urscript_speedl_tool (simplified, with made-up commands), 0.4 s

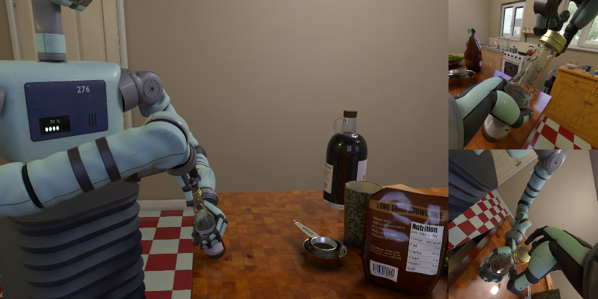R -63 264 650, 25 94 21, 2 -22 98, 38, tips 12 5 95, 13 74 96, 6 36 62. L -49 372 644, -37 52 -77, -87 11 48, 3, tips 13 -27 101, 17 -45 100, 4 -40 102. Camera 429, 0 25 97, 100 0 0

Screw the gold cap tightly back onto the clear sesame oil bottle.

right: speedl(in_tool([-0.001, -0.001, -0.046, 0.00, 0.00, 0.00]), a=5)
right: rq_move(136)
right: set_thumb([0.000, 0.000, 0.000])
right: set_index([0.000, 0.000, 0.000])
right: set_middle([0.000, 0.000, 0.000])
left: speedl(in_tool([0.000, 0.000, 0.000, 0.00, 0.00, 0.00]), a=5)
left: rq_move(255)
left: set_thumb([0.000, 0.000, 0.000])
left: set_index([0.000, 0.000, 0.000])
left: set_middle([0.000, 0.000, 0.000])
